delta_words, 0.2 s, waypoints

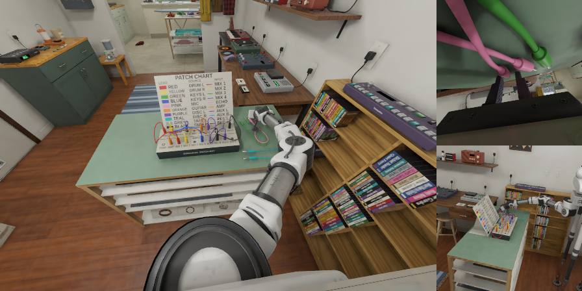R 240 583 785, 6 62 78, -100 -1 8, 26. Base. Camera 1358, 0 75 66, 100 0 0

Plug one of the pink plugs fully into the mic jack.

R right 0
